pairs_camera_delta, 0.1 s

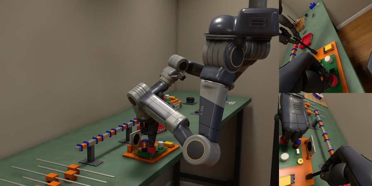R 58 88 1633, -1 98 19, -95 5 -30, 0, tips 13 38 125, 16 55 126, 7 45 71, -10 41 64, -21 40 57. L 48 189 1481, -1 98 21, -30 19 -93, 0, tips 15 -36 124, 16 -54 126, 7 -44 74, -10 -41 66, -22 -39 60. Base. Camera 533, 1 -98 -19

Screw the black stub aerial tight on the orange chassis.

R: position x=-1 y=+0 z=+1 rotation rx=+0.0 ry=+0.1 rz=+0.0 thumb thumb_x=+3 thumb_y=-2 thumb_z=+0 index index_x=+0 index_y=+3 index_z=+0 middle middle_x=+0 middle_y=+0 middle_z=-1 ring ring_x=+0 ring_y=+0 ring_z=+0 little little_x=+1 little_y=+0 little_z=-1 | L: position x=-1 y=+13 z=+1 rotation rx=-0.8 ry=+0.1 rz=-0.1 grip=+10 thumb thumb_x=+0 thumb_y=+5 thumb_z=+2 index index_x=-2 index_y=-14 index_z=+2 middle middle_x=+0 middle_y=+0 middle_z=+0 ring ring_x=+0 ring_y=+0 ring_z=+0 little little_x=+0 little_y=+0 little_z=+0 | base forward=+0 left=+0 turn_left=+0.0
